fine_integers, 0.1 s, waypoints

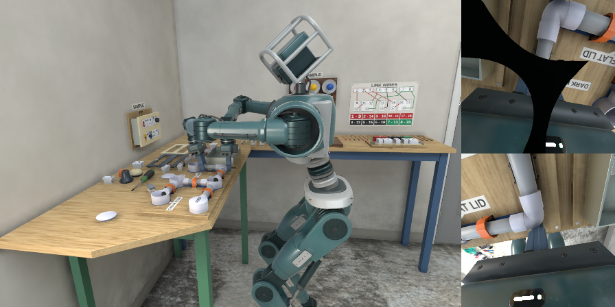R 339 -73 879, -1 0 -100, 2 -100 0, 0. L 462 -72 882, -23 0 -97, -2 100 1, 29. Base. Camera 59 1099 1277, 22 -94 -26, -98 -21 -4
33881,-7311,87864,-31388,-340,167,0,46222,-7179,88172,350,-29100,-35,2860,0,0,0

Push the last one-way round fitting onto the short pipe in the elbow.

33930,-7296,87866,-31451,-320,0,78,46117,-7220,88170,312,-29036,1,26,27,-37,5
